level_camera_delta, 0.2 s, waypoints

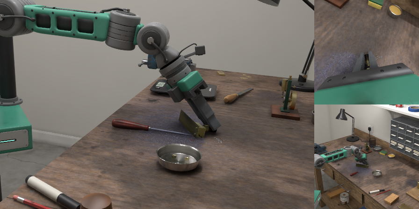R 158 316 847, 61 79 -8, 31 -33 -89, 16. Camera 338, 2 31 95, 100 -6 0

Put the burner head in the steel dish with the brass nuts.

R504500502500500500484
